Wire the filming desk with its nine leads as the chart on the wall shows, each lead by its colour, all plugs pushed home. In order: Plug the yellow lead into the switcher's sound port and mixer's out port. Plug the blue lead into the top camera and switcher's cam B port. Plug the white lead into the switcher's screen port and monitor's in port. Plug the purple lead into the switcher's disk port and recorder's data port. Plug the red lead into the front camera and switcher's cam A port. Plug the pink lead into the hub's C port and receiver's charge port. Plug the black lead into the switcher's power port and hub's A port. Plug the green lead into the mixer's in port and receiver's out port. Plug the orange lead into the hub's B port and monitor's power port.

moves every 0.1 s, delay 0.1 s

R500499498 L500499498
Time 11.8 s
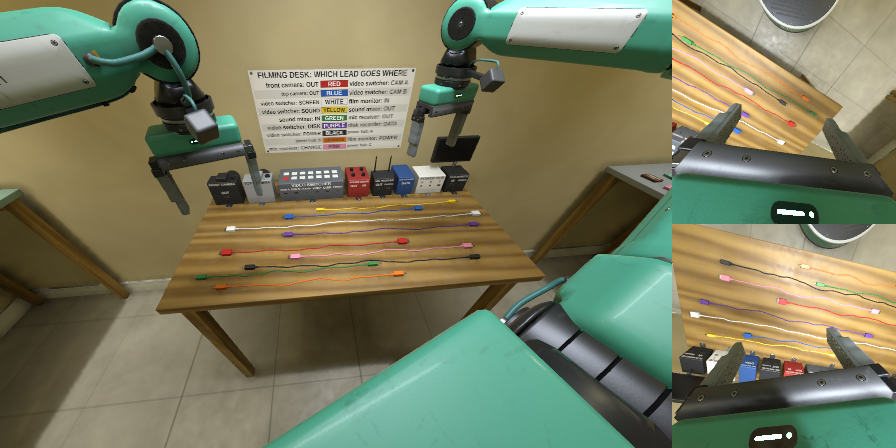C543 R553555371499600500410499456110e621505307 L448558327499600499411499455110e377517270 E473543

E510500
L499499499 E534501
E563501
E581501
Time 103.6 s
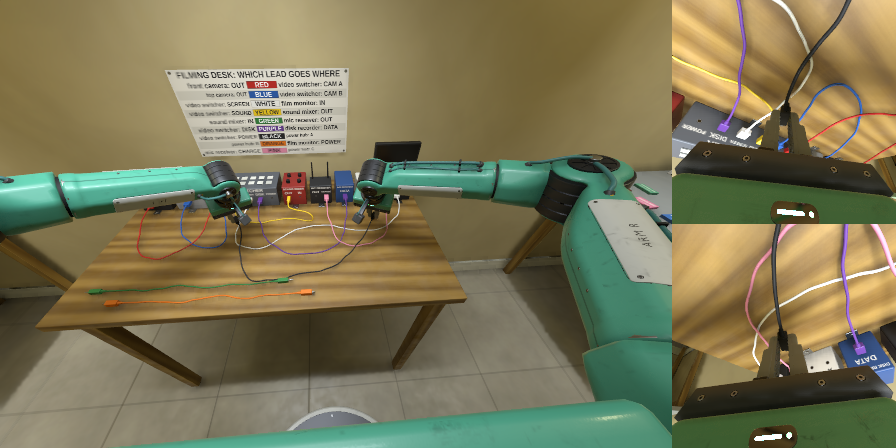C544 R530622392514591539406499535012e601553325 L418622387479591536413499450012e369546301 E496543

R491500533501483500500e486507506 L535500532501519500500
R492501532501483500500e487508505 L533501532501519500500
R492502530501484501500e486508505 L530502532501518500500
R495506524500488501500 L520506527500513500500
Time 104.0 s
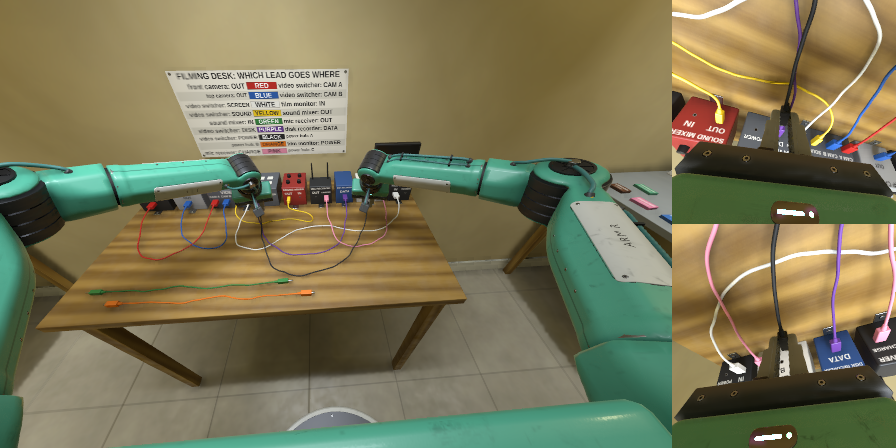C544 R526623407503591542400499509012e596555327 L433623401490591541403499477012e381548310 E496543

R497509519500493500500 L507509520500508500500
R498507513501496500500 L501507513501505499500
R498504507501497500500 L499504508501503499500
R500501502
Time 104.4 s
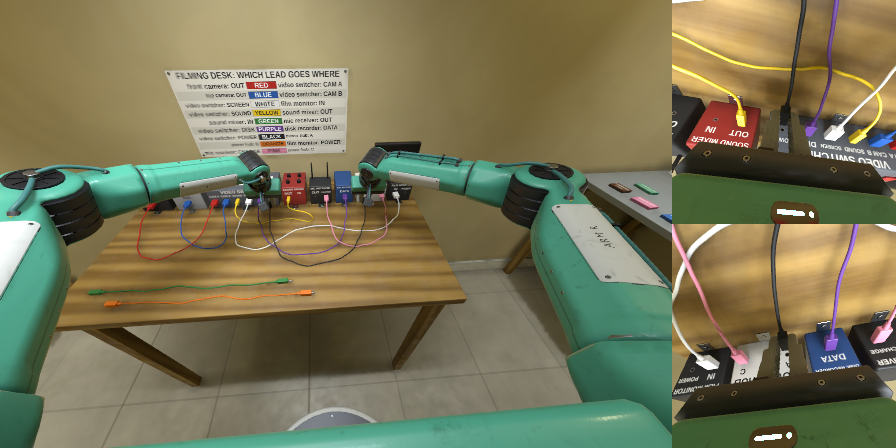C544 R524626417497591542400498496012e591559328 L438627411496591542400500492012e388552315 E496543

hold
L500499499
hold
hold
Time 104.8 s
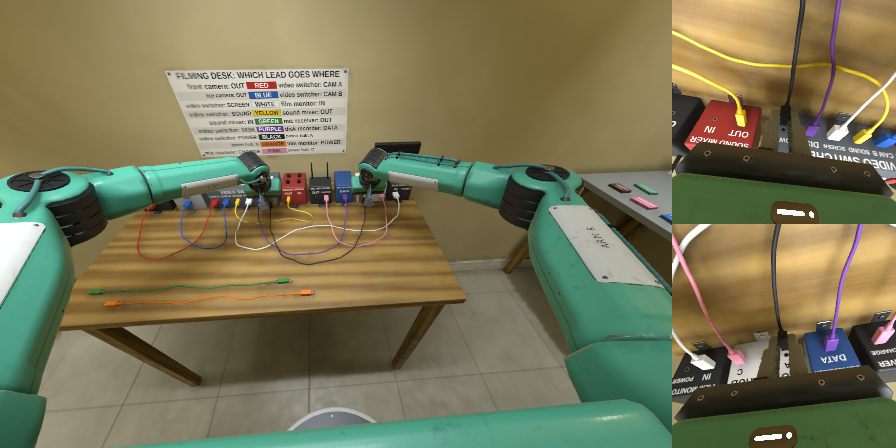C544 R524627418496591542400498494012e591559329 L438627412497591542400500493012e388553315 E496543

hold
R499498499
L499499498
hold
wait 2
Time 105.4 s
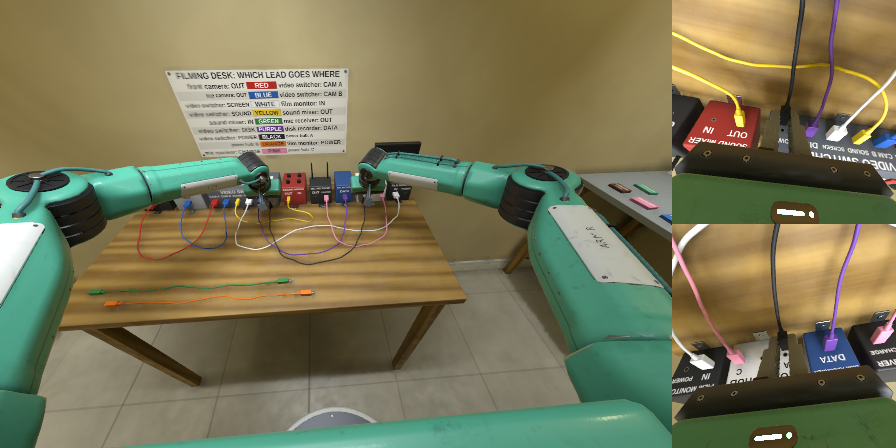C544 R524627418496591542400498495012e591559329 L438627412497591542400500493012e388553315 E496543

R502498502 L498498502
R504498505 L496498505
R503499506 L497499507
R501500506 L499500507
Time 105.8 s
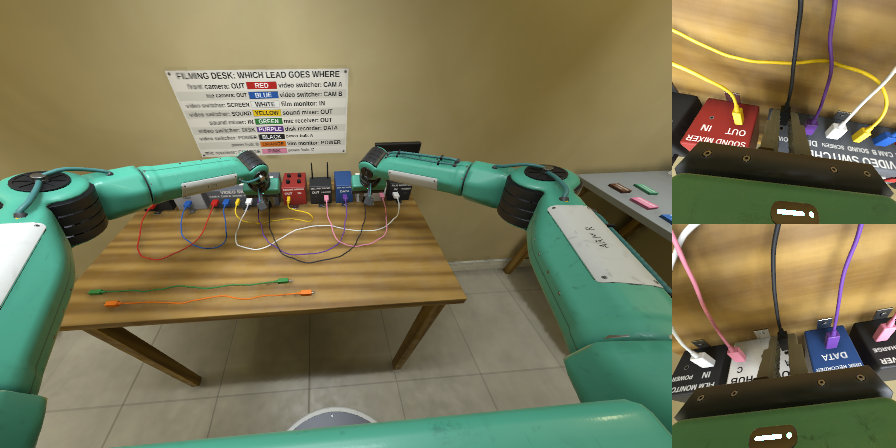C544 R525626419496591542400498495012e590559329 L437627414497591542400500493012e389554315 E496543

R499501506 L500502506
R499502505 L500502505
R499501506 L500501505
R500499507 L500499506
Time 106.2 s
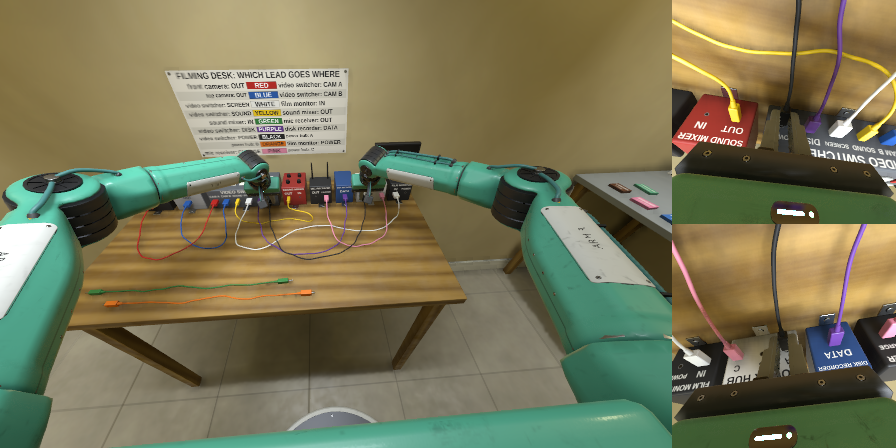C544 R525627422496591542400498495012e588561330 L437628417497591542400500493012e391555317 E496543

R500499508 L499499508
R500499508 L499500508
R500499509 L499500509
R500500510 L499500510
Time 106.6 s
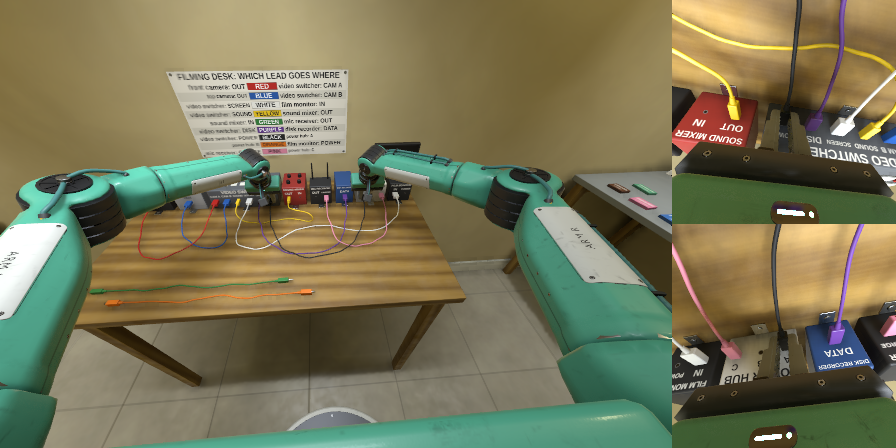C543 R525627424496591541400498495012e585562332 L436628419497591541400500493012e393556319 E496543

hold
L500500505
R500499503 L500500503
R501499501 L500500500
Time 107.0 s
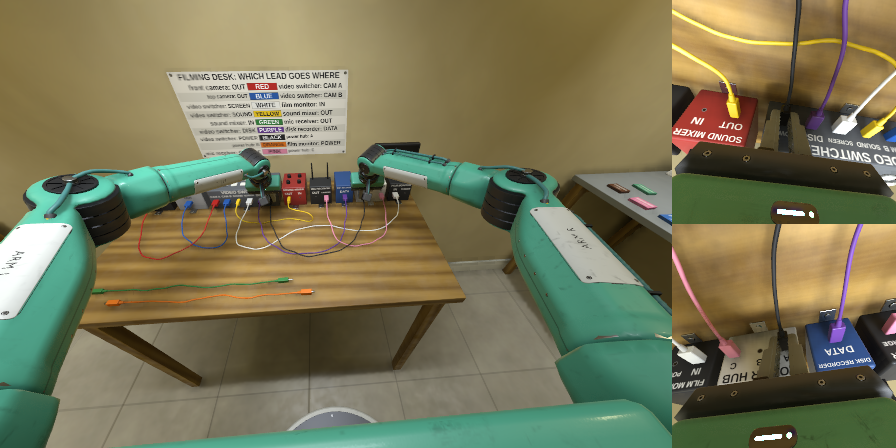C543 R525627426496591541400498495012e584562332 L436628421497591541400500493012e395557320 E496543

R501499499 L500499498
R501499498 L500499497
R501499498
hold
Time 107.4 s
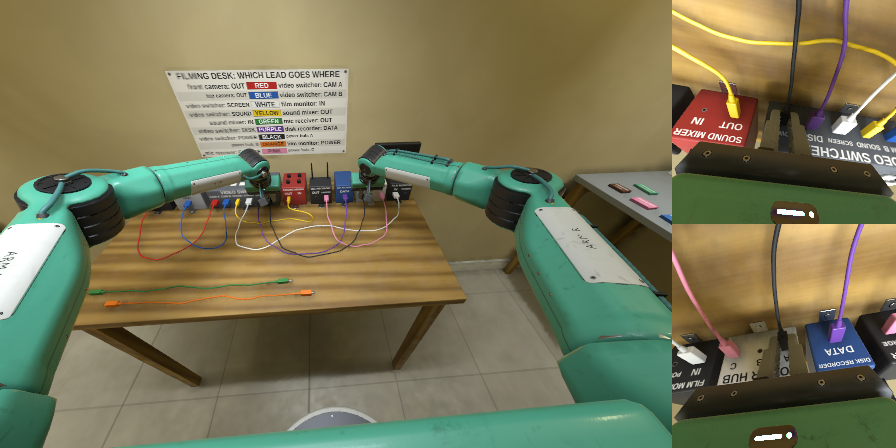C544 R525627424496591542400498494012e586562330 L436628419497591542400500493012e393556317 E496543

hold
R501499498500500500511 L500499497500500501511
hold
hold
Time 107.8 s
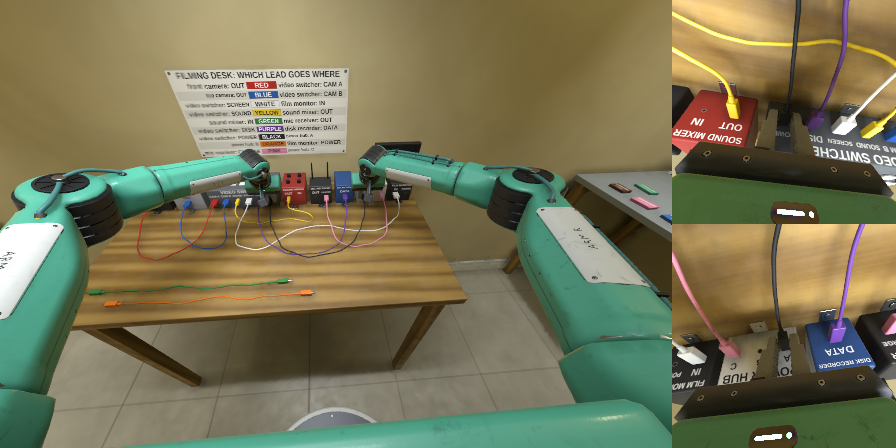C544 R525627424496590542400498494023e587561330 L436628418496591542400499493023e393556317 E496543

hold
R500496498 L501496498
R500490495e499494501 L501489494
R498484488500502500500e501489501 L495483486500498500496
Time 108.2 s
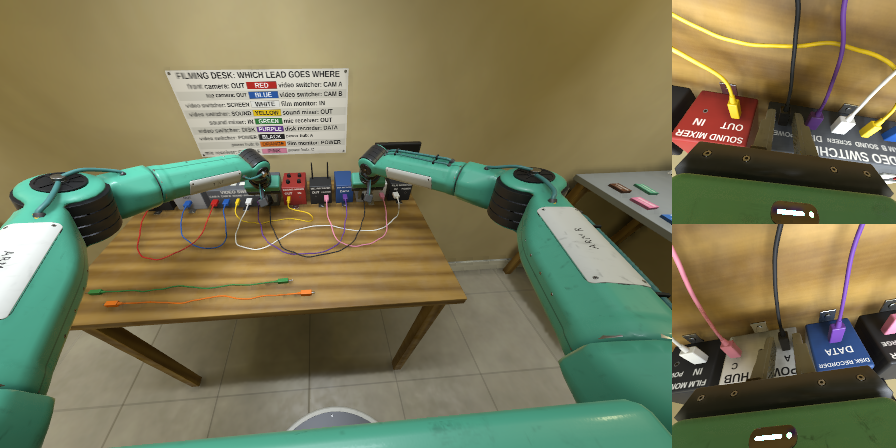C544 R525626423496591542400498494023e587561330 L437627418496591542400499493023e393555317 E496543

R494480479500504500500 L484481476500494500500
R486484472500508500500 L474485468500489499500
R478493468500512500500 L464495464500486499500
R473499466500515500500 L459500464499484500500
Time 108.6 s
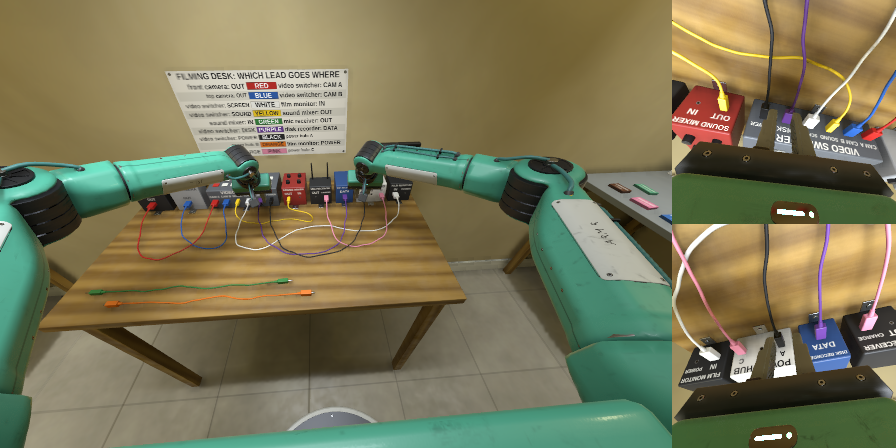C544 R520620414500591542400498504023e589556329 L428621407492590542402500481019e382550312 E496543

R472501465499516500500e481496505 L457502463499483500500
R473501464499516500500e479496505 L458501463500483500500
R473500463500516500500e477497505 L458501462500483500500
R473501463500515500500e475498505 L458501462499483500500
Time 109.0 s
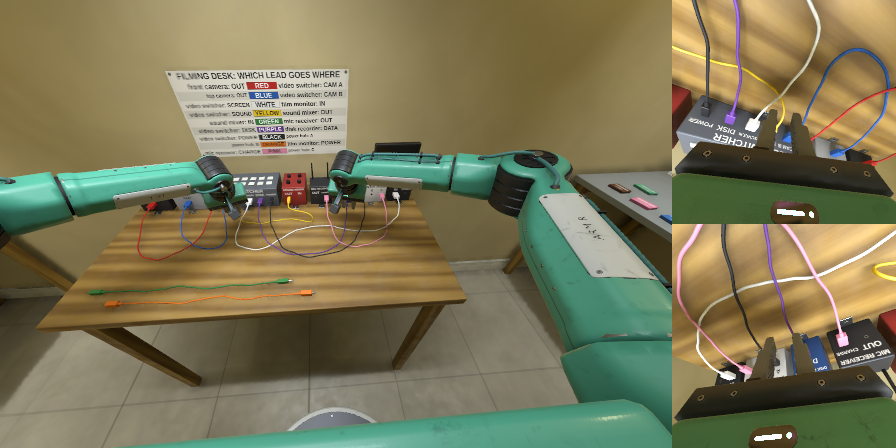C544 R508621399510591540404498528023e584553331 L410622391482591538410500457019e368547300 E496543

R472500464500515500500 L459500463499483500500
R473501464499516500500 L459501463499483500500
R473501464499516500500 L459501463500483500500e478499470
R473501463500515500500 L459501462500483500500
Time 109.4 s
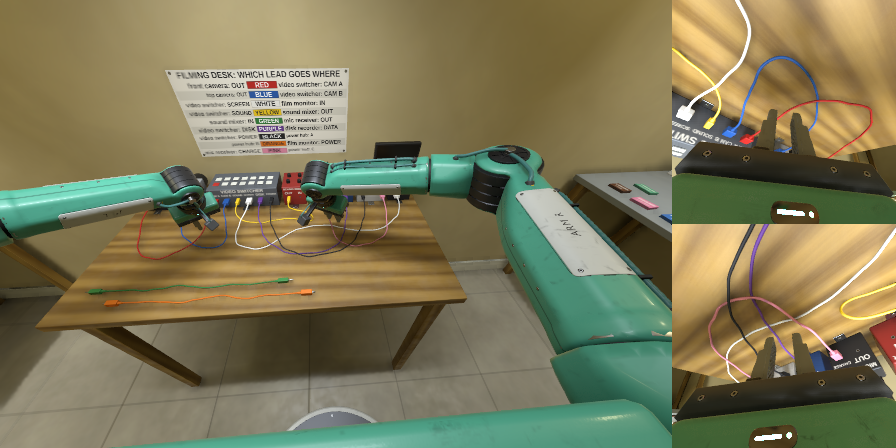C544 R498621385519591537412499547023e573552333 L393622377474591533422500438019e355547287 E496543

R473501462500515500500 L460500462499483501500
R473501463500516500500e465505501 L460500462499483501500
R473501464500516500500e464505500 L459501462500483500500
R473501463500516500500e466507499 L459501461500483500500
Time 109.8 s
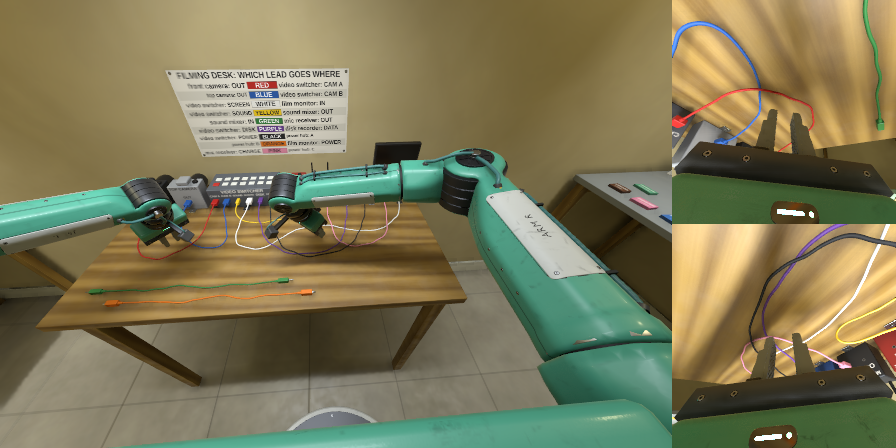C544 R484622368528591531428499569023e560554334 L373623359466591524443500418019e346548272 E496543

R473501463500516500500e467508497 L460500462500483500500
R473501463499515500500e466508496 L460500462499483500500
R473500463499515500500 L460500462499484500500
R474500464500515500500 L461500462500484501500
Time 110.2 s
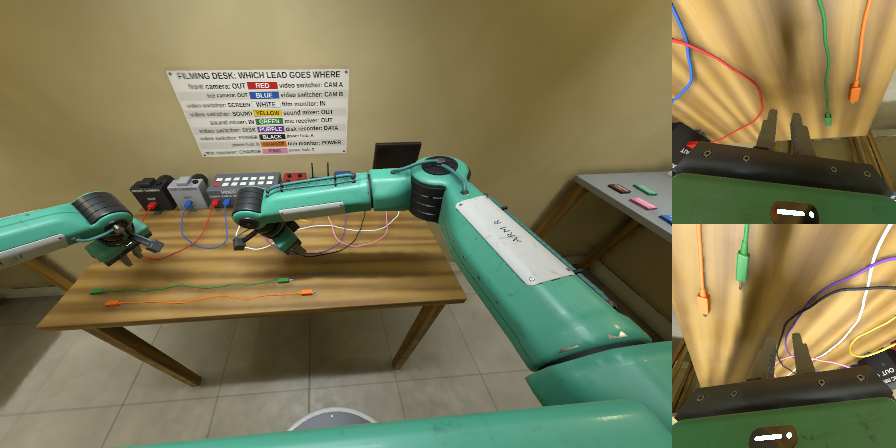C544 R471623352535591522446500584023e546557333 L355624343461591514466500406019e340550255 E496543

R474500464500515500500e466498492 L462500463500484501500
R479500470500513500500e470492492 L469500469500486500500
R486500480500508500500e480497494 L479499479500491500500
R493500489500504501500 L490499489499495501500
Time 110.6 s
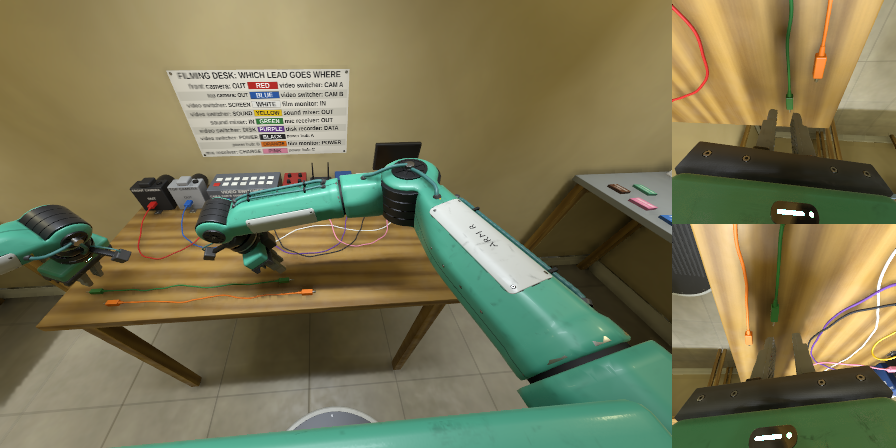C544 R461623338539591514464501593023e532557331 L340625329459591506487500401019e337555240 E496543

R498500495500502501500 L497499496
hold
hold
hold
R504509499500503500500 L498506500501495500500
